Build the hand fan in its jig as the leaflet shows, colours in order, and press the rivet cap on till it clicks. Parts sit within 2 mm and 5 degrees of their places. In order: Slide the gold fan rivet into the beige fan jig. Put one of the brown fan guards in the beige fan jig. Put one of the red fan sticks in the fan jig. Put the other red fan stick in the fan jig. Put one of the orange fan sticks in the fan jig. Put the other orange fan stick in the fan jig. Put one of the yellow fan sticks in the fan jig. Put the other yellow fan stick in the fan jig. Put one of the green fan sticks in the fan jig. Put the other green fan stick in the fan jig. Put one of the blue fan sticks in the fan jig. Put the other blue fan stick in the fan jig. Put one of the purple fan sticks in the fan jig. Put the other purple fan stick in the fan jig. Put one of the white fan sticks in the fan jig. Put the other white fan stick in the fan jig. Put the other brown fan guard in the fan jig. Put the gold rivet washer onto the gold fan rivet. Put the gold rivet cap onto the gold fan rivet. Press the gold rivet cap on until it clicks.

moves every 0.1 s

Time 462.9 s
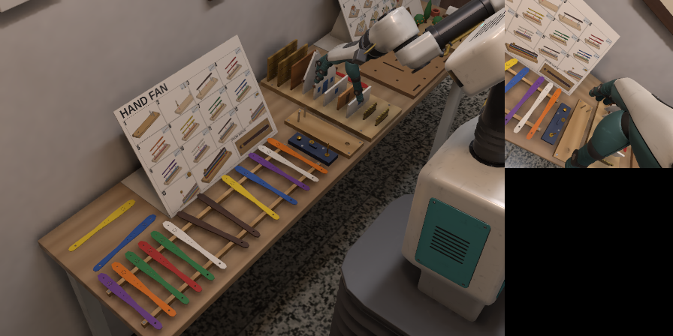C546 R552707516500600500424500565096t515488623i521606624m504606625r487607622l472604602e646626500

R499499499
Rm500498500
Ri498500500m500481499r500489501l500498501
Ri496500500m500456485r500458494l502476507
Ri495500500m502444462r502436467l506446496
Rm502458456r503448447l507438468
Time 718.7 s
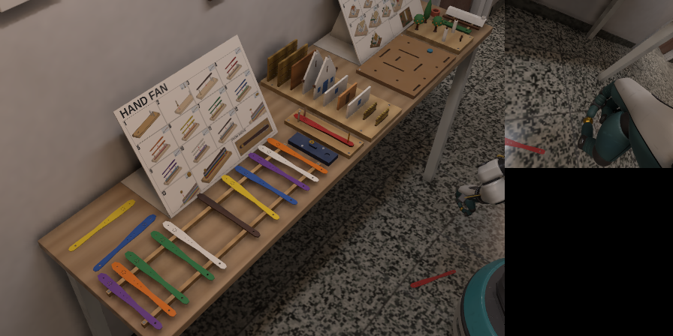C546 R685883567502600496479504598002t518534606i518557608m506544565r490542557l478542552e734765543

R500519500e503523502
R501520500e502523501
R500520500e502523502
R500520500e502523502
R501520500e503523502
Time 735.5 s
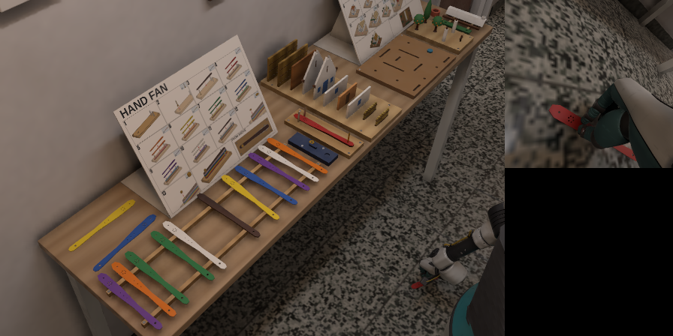C546 R667963549507600502466500594000t515535625i517551625m507543569r490541562l479540556e697838520

R498495500502500496500
R498495499502500496500
hold
hold
R501498500
hold
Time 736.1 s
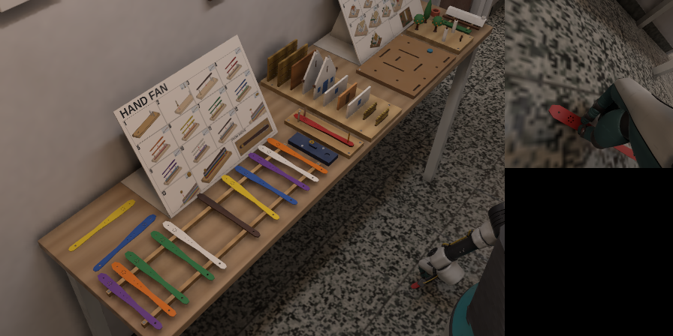C546 R666963549512599505466500594000t515535625i517551625m507543569r490541562l479540556e697838520

hold
R499498502
R498498505
R497498507
R497498507
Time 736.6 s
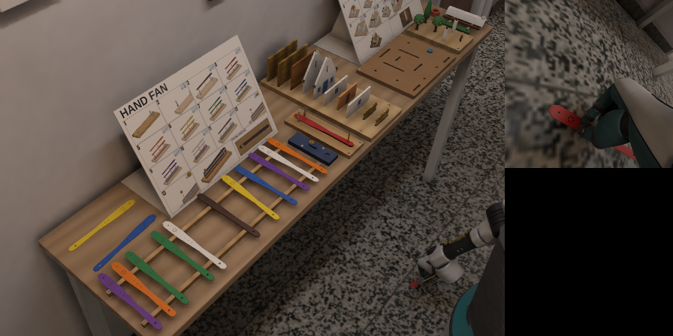C546 R666963552512599505466500594000t515535625i517551625m507543569r490541562l479540556e695838520

R497498507
R498498507500500501500
R498498506
R499499504499500501500
R499500502499500502500
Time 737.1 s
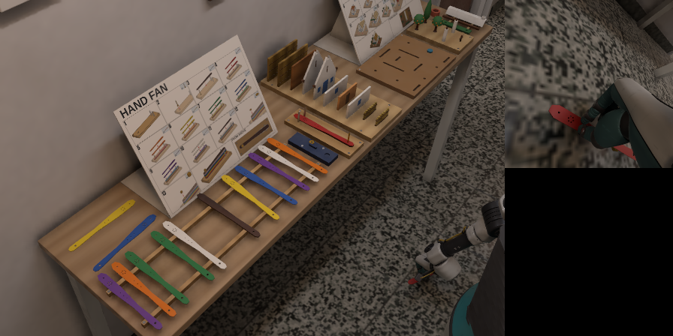C546 R664963554510599504466500594000t515535625i517551625m507543569r490541562l479540556e692838522

R501500501
R500499499500500502500
R501499499
hold
hold
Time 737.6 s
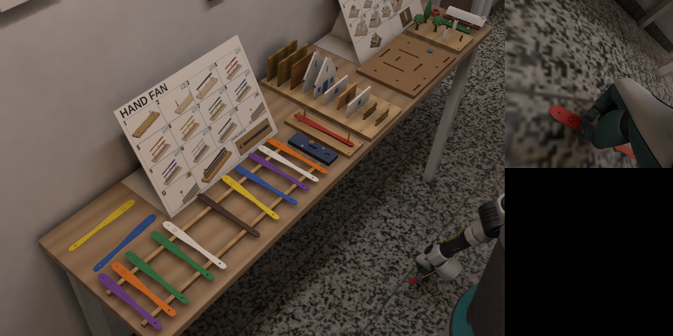C546 R664963555508600504466499594000t515535625i517551625m507543569r490541562l479540556e689837521

hold
R501499498
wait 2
Ri500503500r500500499l500500499
Rt501502499i500503500m500500501r500499500l500500501
Rt501498499i499509500m500500503r500500502l500500502
Rt501495500i498513501m500500505r500499503l500499503
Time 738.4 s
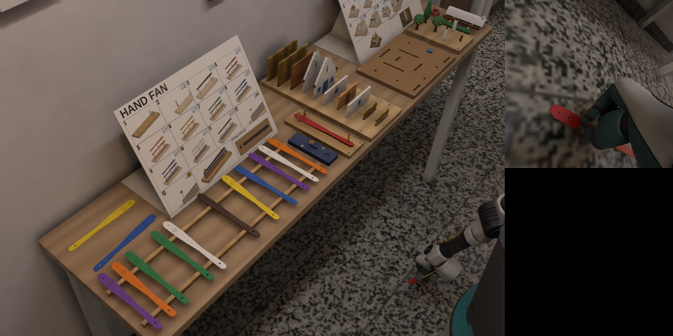C546 R664964555508600504466500594000t514536624i517551625m507543570r490541562l479540556e689838521

Ri498515500
Rt500494501i498512500r500500502
Rt500494501l500500501
Ri500499500
Rt500499500
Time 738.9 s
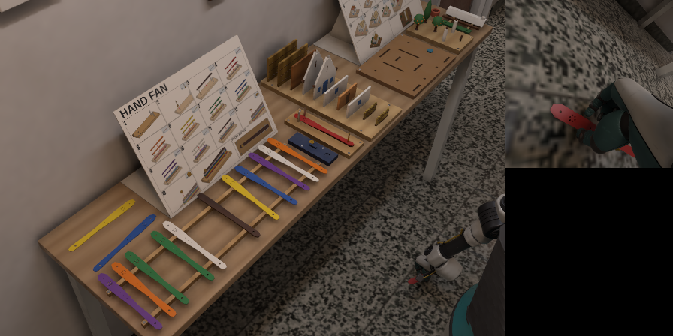C546 R665964554508600504466499594011t515529625i515565625m507543575r490541566l479539559e689838521

Rt500501500
Rt500502500
R501496500i500499500
R500494500
R501490501
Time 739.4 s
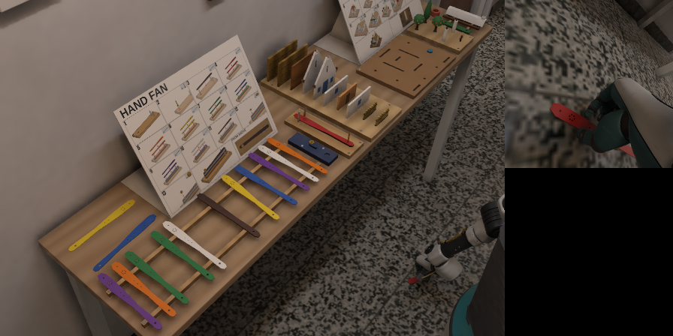C546 R665963554508600504466499594008t515530625i515563626m507543575r490541566l478539560e692838522

R500487500
R501483500
R500482500
R501487500
hold
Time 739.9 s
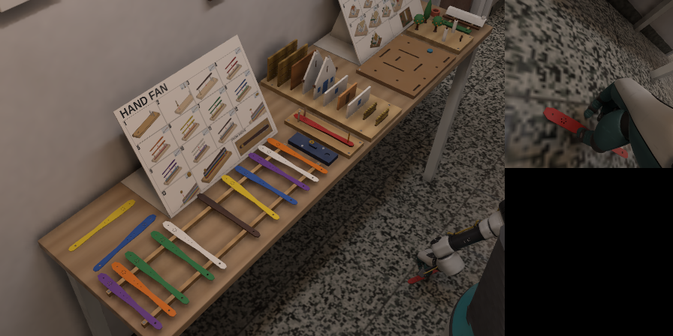C546 R665956554508600504466499594008t515530625i515563626m507543575r490541566l478539560e707836525

hold
hold
R500498500t500499500i500502500
Rt500490502i499512502
Rt500475502i499527502
Rt500464499i499532499
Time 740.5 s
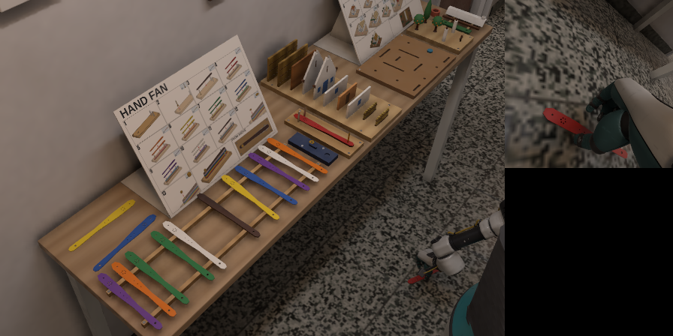C546 R665956554508600504466499594033t515515627i514582628m507543575r490541566l478539560e707836525

Rt500467497i501530496
hold
hold
hold
hold
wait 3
